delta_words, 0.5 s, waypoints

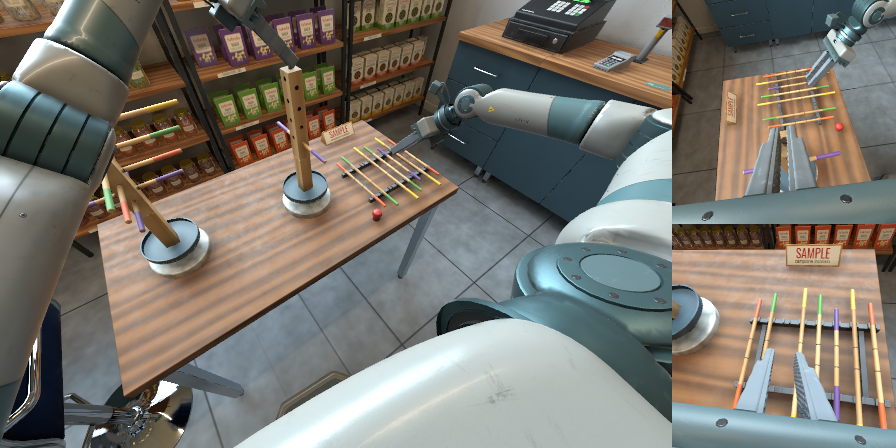R 205 502 706, -48 79 39, 79 20 58, 26. L -102 213 626, 52 77 36, 57 0 -82, 9. Base. Camera 1423, 0 79 62, 100 0 0

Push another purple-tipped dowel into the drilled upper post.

R right 77 down 66 away 46 tipaway 5 tipright 10 L right 0 tipaway 0 close 9 B500500500
